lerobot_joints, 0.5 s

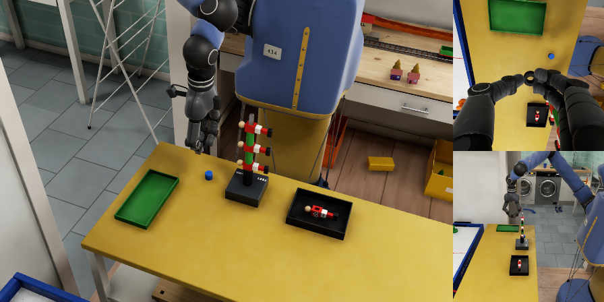R joints 139 20 -122 101 -69 41 -15, 730 -71 223, 0 -1 -100, -100 0 0, 16, tips 0 -19 175, 15 20 177, -15 20 177. Torso joints 503. Camera 1595 313 1042, -70 -26 -67, -36 93 2
{"j1.pos": 138.8, "j2.pos": 20.5, "j3.pos": -122.4, "j4.pos": 101.5, "j5.pos": -69.5, "j6.pos": 41.2, "j7.pos": -14.6, "grip.pos": 11, "thumb_x.pos": 0.0, "thumb_y.pos": -19.1, "thumb_z.pos": 175.2, "index_x.pos": 15.2, "index_y.pos": 19.8, "index_z.pos": 177.0, "middle_x.pos": -15.2, "middle_y.pos": 19.7, "middle_z.pos": 177.2, "t1.pos": 503.5}

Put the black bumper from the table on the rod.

{"j1.pos": 147.0, "j2.pos": 14.8, "j3.pos": -122.2, "j4.pos": 97.3, "j5.pos": -71.0, "j6.pos": 51.9, "j7.pos": -14.9, "grip.pos": 1, "thumb_x.pos": 0.0, "thumb_y.pos": -12.9, "thumb_z.pos": 173.2, "index_x.pos": 15.2, "index_y.pos": 14.1, "index_z.pos": 175.2, "middle_x.pos": -15.2, "middle_y.pos": 15.5, "middle_z.pos": 175.8, "t1.pos": 503.4}
